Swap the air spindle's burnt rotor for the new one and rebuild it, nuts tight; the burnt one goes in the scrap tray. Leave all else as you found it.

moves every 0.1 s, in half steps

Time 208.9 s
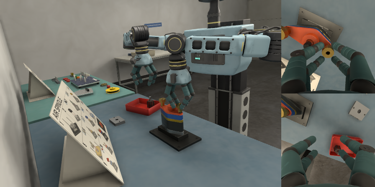C519 R501564479500600500414500552050t518467631i519533631m481533631r481467631e486520553 L532574424500600500583500444014t519515631i519485631m481485631r481515631e606528406

Lt500494500i500506500m500505500r500495500
Lt500494500m500505500r500495500
L502500501t500500499i500500499m500505500r500495500
Lt500501499m500505500r500495500
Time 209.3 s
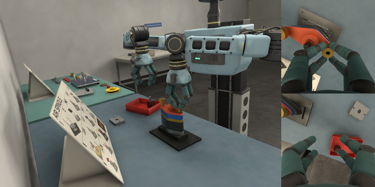C519 R501564479500600500414500552050t518467631i519533631m481533631r481467631e486520553 L532574424500600500582500443005t519509632i519489632m481490631r481509631e606528406

Lt500495498i500506498m500504498r500496498
Lt500491497i500512495m500509495r500491495
L502498501500508500500t500488496i500516494m500513493r500487493
L502498501500548500500m500512494r500488494
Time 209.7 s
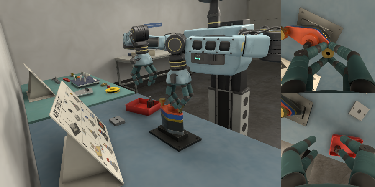C519 R501564479500600500414500552050t518467631i519533631m481533631r481467631e486520553 L532575424500600500582500443000t519507631i519491631m481493630r481506630e606528406

L502498501500596500500
L502498501500632500500
L502498501500648500500t499492496i500515493m500513494r500487493
L502498501500652500500t499491495i500517491m500515492r500485492e500496500
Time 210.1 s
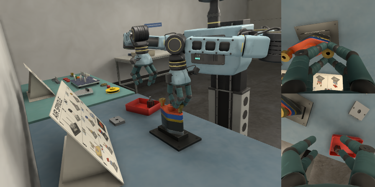C519 R501564479500600500414500552050t518467631i519533631m481533631r481467631e486520553 L532575425500600500531500405000t519505630i519492631m481495630r481504630e606528406

L502498501500654500500t499489495i500519491m500515492r500485492
L502498501499654502500
L502496501499654502500
L503496500500654500500i500518491r500485492
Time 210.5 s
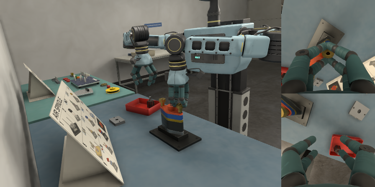C519 R501564479500600500414500552050t518467631i519533631m481533631r481467631e486519553 L532575425500600500446500416000t520502629i519494630m481497629r481504629e606528406

L503498500500654500500
L503498500500654500500
L503498500502656501500t499492496m500515492
L503498500500656500500r500484491
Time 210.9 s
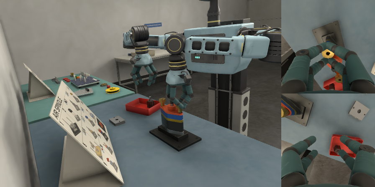C519 R501564479500600500414500552050t518467631i519533631m481533631r481467631e486519553 L532575425500600500401500490000t520501629i519493631m481497629r481504630e606529406

L503498500500654500500
L501498498500654500500
L501498498502654501500
L500498500502654501500i500519490
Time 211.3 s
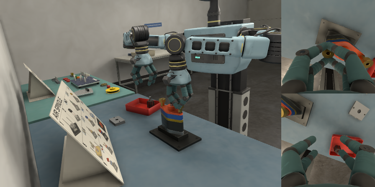C519 R501564479500600500414500552050t518467631i519533631m481533631r481467631e486519553 L532575425500600500430500571000t520501629i519493631m481497629r481504630e606529406

L500498500502654501500
L500498500500654500500
L500498500500654500500
L502498501500656500500
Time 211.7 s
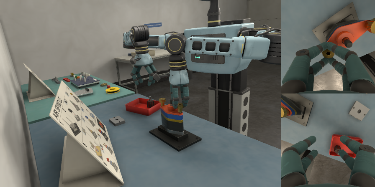C519 R501564479500600500414500552050t518467631i519533631m481533631r481467631e486519553 L532575425500600500511500599000t520501629i519494631m481497629r481505630e606529406

L502498501500656500500
L502498501500654500500
L502498501500654500500
L502498501500654500500
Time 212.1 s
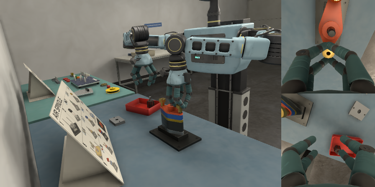C519 R501564479500600500414500552050t518467631i519533631m481533631r481467631e486519553 L532575424500600500585500553000t520501629i519494631m481497629r481505630e606530406

Re501500498 L502498501500646500500r500483491e497494500
L502498501500602500500t499496498i500512493m500509495r500489494
L502498501500544500500t499506501i500501498m500497500r500501499
L502498501500468500500t499513502i500493500m500489501r500509501
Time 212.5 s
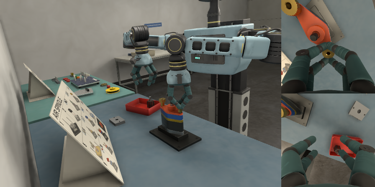C519 R501564479500600500414500552050t518467631i519533631m481533631r481467631e486519553 L532575425500600500600500494000t520501629i519494630m481497629r481505630e606529406

L502498501500408500500t499514502i500491501m500488502r500510501
L502498501500368500500t499512502i500490501m500488502r500511502
L503500502500352500500t499507501m500494501r500508501
L503500502500348500500t499501500i500498500m500498500r500503500
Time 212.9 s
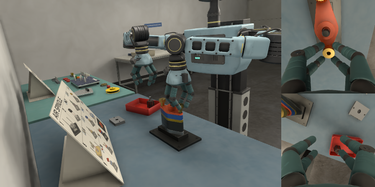C519 R501564479500600500414500552050t518467631i519533631m481533631r481467631e486519553 L532575424500600500590500543015t519516631i519485631m481485631r481515631e606529406

L503498502500346500500t500498500i500501500m500501500r500499500
L502498501500346500500
L502498501500346500500e496494502
L502498501500346500500
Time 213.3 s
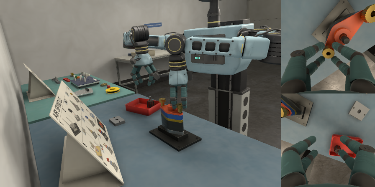C519 R501564479500600500414500552050t518467631i519533631m481533631r481467631e486519553 L532575425500600500513500599015t519515631i519485631m481485631r481515631e606529406

L502498501500346500500
L502500501500346500500
L502500501498346499500
L502500501498346499500
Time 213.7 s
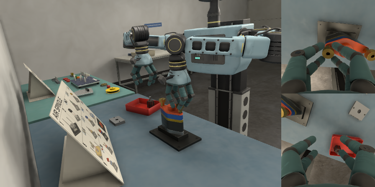C519 R501564479500600500414500552050t518467631i519533631m481533631r481467631e486519553 L532575424500600501431500572014t519515631i519485631m481485631r481515631e606529406

L503498502498346499500
L503498502499344502500
L503498502499344502500
L502500501500346500500e496494502
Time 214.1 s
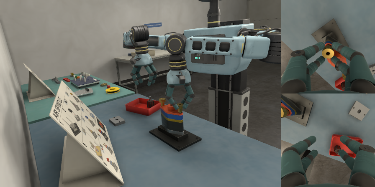C519 R501564479500600500414500552050t518467631i519533631m481533631r481467631e486519553 L532575425500600500400500491014t519515631i519485631m481485631r481515631e606529406

L502500501500346500500
L502498501500346500500
L502498501500346500500
L502498501500346500500
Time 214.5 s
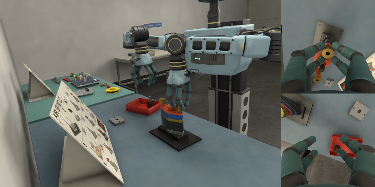C519 R501564479500600500414500552050t518467631i519533631m481533631r481467631e486519553 L532575424500600500445500417014t519515631i519485631m481485631r481515631e606528406

L502500501500346500500
L502500501500346500500
L502500501500346500500t500494500i500505500m500505500r500495500
L502498501500346500500
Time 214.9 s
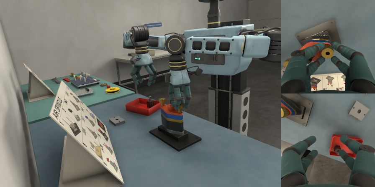C519 R501564479500600500414500552050t518467631i519533631m481533631r481467631e486519553 L532575424500600500520500402014t519515631i519485631m481485631r481515631e606528406

L502498501500354500500t500494500i500505500m500505500r500495500
L502498501500394500500t500494500i500499500m500505500r500495500
Lt500499500i500498500m500505500r500495500
Lt500498499i500501500m500502500
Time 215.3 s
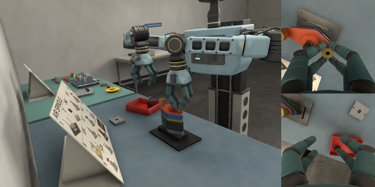C519 R501564479500600500414500552050t518467631i519533631m481533631r481467631e486519553 L532575424500600500583500444004t519508632i519488631m481491632r481508632e606528406

Lt499493497i500510497m500509496r500492496
Lt499489495i500516494m500514493r500487493
Lt499489495m500514493r500487493
L502498501500526500500t500489495i500516493m500515492r500486493
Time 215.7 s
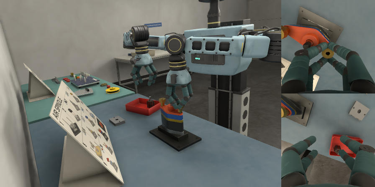C519 R501564479500600500414500552050t518467631i519533631m481533631r481467631e486519553 L532575425500600500584500446000t519506631i519492631m481493631r481506630e606528406

L502498501502574501500t500488494i500517491m500517491r500484491
L502498501502616501500t500488494i500518491m500518491r500483491e500496500
L502498501500642500500t499489495i500516492m500516492r500485492
L502498501500652500500t499489494i500518490m500518490r500483490
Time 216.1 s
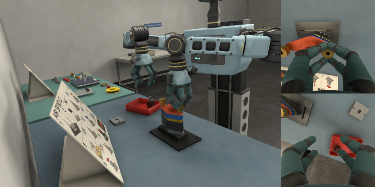C519 R501564479500600500414500552050t518467631i519533631m481533631r481467631e486519553 L532575424500600500544500410000t520504630i519492631m481494631r481505630e606528406

L502498501500654500500
L502498501500654500500
L502498501499654502500i500518491r500483491
L502498501499656502500
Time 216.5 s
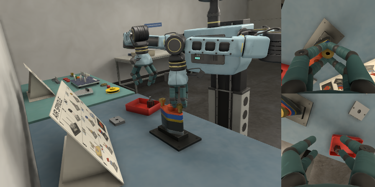C519 R501564479500600500414500552050t518467631i519533631m481533631r481467631e486519553 L532575425500600500468500405000t519504630i519492630m481494630r481505630e606528406

L502498501500656500500
L502498501500656500500
L503498500500654500500
L503498500500654500500
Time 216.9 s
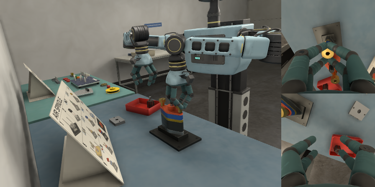C519 R501564479500600500414500552050t518467631i519533631m481533631r481467631e486519553 L532575425500600500403500477000t519504630i519492630m481494630r481505630e606529406

L503498500500654500500e503496500
L503498500500656500500
L503498500502656501500
L503498500502654501500
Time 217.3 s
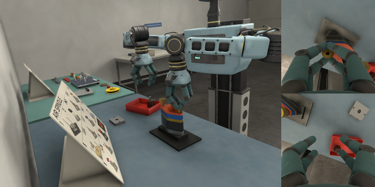C519 R501564479500600500414500552050t518467631i519533631m481533631r481467631e486519553 L532575425500600500421500562000t519504630i519492630m481494630r481506630e606529406

L503498500502654501500
L501498498500654500500
L501498498499656502500
L500498500500656500500
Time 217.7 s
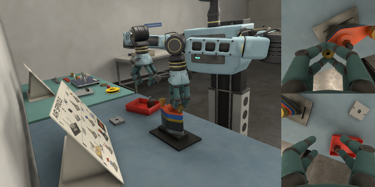C519 R501564479500600500414500552050t518467631i519533631m481533631r481467631e486519553 L532575425500600500488500599000t519504630i519493630m481494630r481506630e606529406

L500498500500654500500
L500498500500654500500
L502498501502654501500
L502498501502656501500
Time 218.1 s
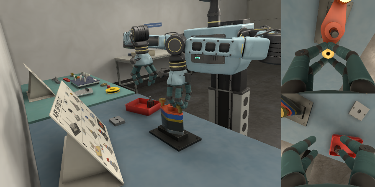C519 R501564479500600500414500552050t518467631i519533631m481533631r481467631e486519553 L532575425500600500570500572000t519504630i519493630m481494630r481506630e606530406

L502498501500656500500
L502498501500628500500t499491495i500516492m500515492r500485492
Lt499498498i500507496m500506496r500494496
Re501500496 L502498501500506500500t499507501i500496500m500495500r500505500e497492500
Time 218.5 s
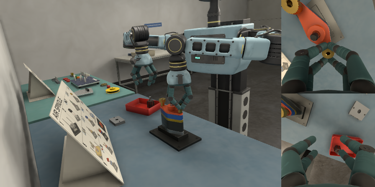C519 R501564479500600500414500552050t518467631i519533631m481533631r481467631e486519553 L532575425500600500600500494000t519505630i519493630m481494630r481506630e606530406

L502498501500434500500t499510501i500493501m500491501r500509501
L502498501500384500500t499510501i500492501m500490501r500509501
L502498501500358500500t499508501i500492501m500491501r500508501
L502498501500350500500t500502500i500497500m500497500r500503500
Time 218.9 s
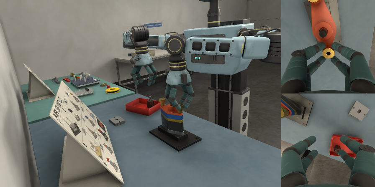C519 R501564479500600500414500552050t518467631i519533631m481533631r481467631e486518553 L532575425500600500590500543015t518516631i519485631m481485631r481515631e606529406

L502498501500346500500t500499500
L502498501500346500500i500501500m500502500r500499500
L503500502500346500500
L503500502500346500500m500501500
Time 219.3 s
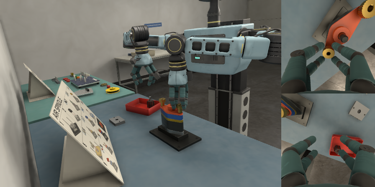C519 R501564479500600500414500552050t518467631i519533631m481533631r481467631e486518553 L532575425500600500523500597015t518515631i519485631m481485631r481515631e606529406

L502500501500346500500
L502498501498346499500e498492503
L502498501498346499500
L502498501498346499500
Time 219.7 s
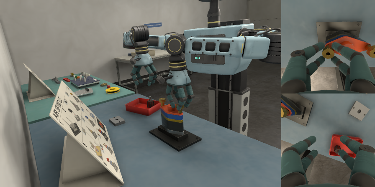C519 R501564479500600500414500552050t518467631i519533631m481533631r481467631e486519553 L532575424500600500439500579014t518515631i519485631m481485631r481515631e606529406

L502498501499346502500
L502498501499346502500
L502498501500346500500
L502500501500346500500
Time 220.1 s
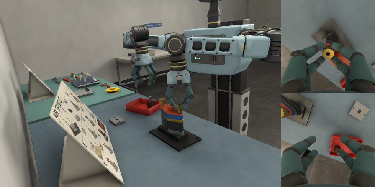C519 R501564479500600500414500552050t518467631i519533631m481533631r481467631e486519553 L532575424500600500400500502014t518515631i519485631m481485631r481515631e606529406

L502500501500346500500
L503500502500346500500
L503498502500346500500
L502498501500346500500
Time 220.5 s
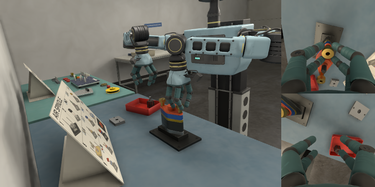C519 R501564479500600500414500552050t518467631i519533631m481533631r481467631e486519553 L532575424500600500436500423014t518515631i519485631m481485631r481515631e606529406

L502498501500346500500e493494502
L502500501500346500500
L502500501500346500500
L502498501500346500500t500495500i500505500m500505500r500495500
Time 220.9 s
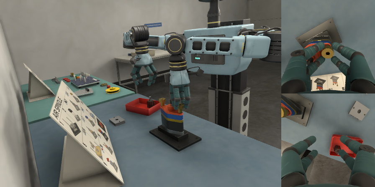C519 R501564479500600500414500552050t518467631i519533631m481533631r481467631e486519553 L532575424500600500520500402014t518515631i519485631m481485631r481515631e606528406

L502498501500346500500
L502498501500372500500t500495500i500505500m500505500r500495500
L502500501500420500500t500495500i500501500m500505500r500495500
L502500501500462500500t501500500i500499500m500505500r500495500
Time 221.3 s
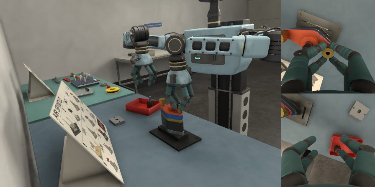C519 R501564479500600500414500552050t518467631i519533631m481533631r481467631e486519553 L532575425500600500581500442004t518510631i519490631m481490631r481510631e606528406

Lt500501500m500501500r500495500
Lt500496498i500506498m500505497r500495497
Lt500491497i500512496m500511495r500490495
L502498501500508500500t500489496i500515494m500514493r500488493
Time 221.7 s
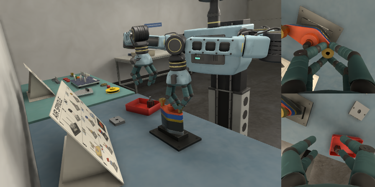C519 R501564479500600500414500552050t518467631i519533631m481533631r481467631e486519553 L532575424500600500584500446002t519508631i519491631m481492631r481506631e606528406

L502498501500550500500
L502498501500598500500i500513494m500513494r500488494
L502498501502634501500t499492497i500514494m500513494r500487494
L502498501500648500500t499491496i500516493m500515493r500486493e500498500
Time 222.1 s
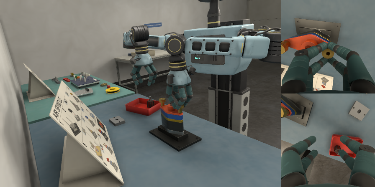C519 R501564479500600500414500552050t518467631i519533631m481533631r481467631e486519553 L532575425500600500553500415000t519505630i519492631m481494630r481506630e606529406

Re500502497 L502498501500652500500t499490495i500518491m500517491r500483491
L502498501500654500500t499489494i500519490m500518490r500482490
L502498501500656500500
L502498501500656500500t499490495
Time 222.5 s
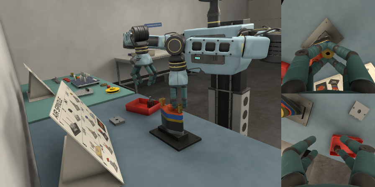C519 R501564479500600500414500552050t518467631i519533631m481533631r481467631e486519553 L532575425500600500468500405000t519504630i519493631m481494630r481506630e606529406

L502498501500656500500
L502498501500654500500
L503498500500654500500e503494500
L503498500500654500500
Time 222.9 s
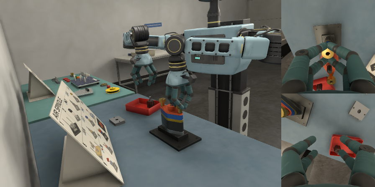C519 R501564479500600500414500552050t518467631i519533631m481533631r481467631e486519553 L532575425500600500410500456000t519504630i519493630m481494630r481506630e606529406

L503498500500656500500
L503498500502656501500
L503498500502654501500
L503498500502654501500
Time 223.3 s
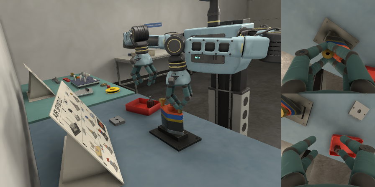C519 R501564479500600500414500552050t518467631i519533631m481533631r481467631e486519553 L532576425501600500410501543000t519504630i519493630m481494630r481506630e606529406

L503498500500654503500m500517491
L503498500500656500500
L501498498500656500500
L500498500500656500500
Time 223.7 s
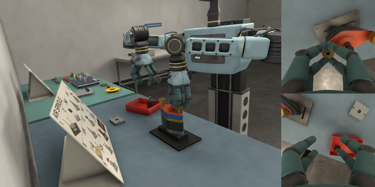C519 R501564479500600500414500552050t518467631i519533631m481533631r481467631e486519553 L532576425500600500488500599000t519504630i519493630m481495630r481506630e606529406

L500498500502654501500
L500498500502654501500
L500498500500654500500
L502498501500654500500
